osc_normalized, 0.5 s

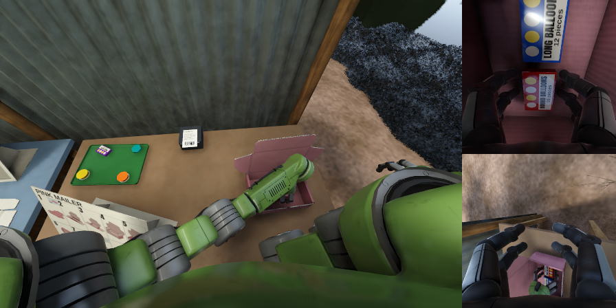R 247 -577 245, 47 -17 -87, -88 0 -47, 43, tips 18 -30 146, 18 30 147, -18 30 147, -18 -29 147. L 318 -273 21, 0 0 -100, 100 1 0, 66, tips 19 40 146, 18 -42 146, -18 -42 146, -18 40 146. Base. Camera 99 -13 771, 52 -7 -85, -14 -99 0

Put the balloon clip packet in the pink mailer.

[0.000, 0.000, 0.000, 0.000, 0.000, 0.000, 0.31, 0.000, 0.000, 0.000, 0.000, 0.000, 0.000, 0.000, 0.000, 0.000, 0.000, 0.000, 0.000, -0.002, 0.121, 0.527, 0.000, -0.002, -0.041, -0.02, 0.000, 0.000, 0.000, 0.000, 0.021, 0.000, 0.000, 0.014, 0.000, 0.000, 0.000, 0.000, 0.000, 0.000, 0.000]
